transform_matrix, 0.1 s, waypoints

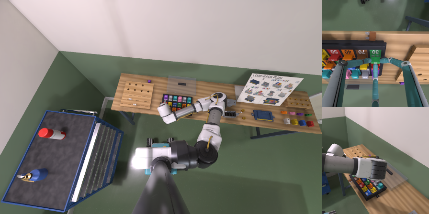R 445 -48 67, 45 -6 -89, 55 80 23, 18, tips 0 -21 199, 17 12 199, -4 3 195. Base. Camera 33 -8 1112, 36 0 -93, -1 -100 0
matrix: -0.700 0.554 0.451 0.445 0.595 0.801 -0.062 -0.048 -0.396 0.225 -0.890 0.067; gripper: 0.018; thumb: 0.000 -0.021 0.199; index: 0.017 0.012 0.199; middle: -0.004 0.003 0.195
base: 0.000 0.000 0.000

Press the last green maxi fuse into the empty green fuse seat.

matrix: -0.696 0.564 0.444 0.446 0.605 0.794 -0.058 -0.048 -0.386 0.228 -0.894 0.059; gripper: 0.003; thumb: 0.000 -0.010 0.196; index: 0.005 -0.002 0.193; middle: -0.002 0.002 0.194
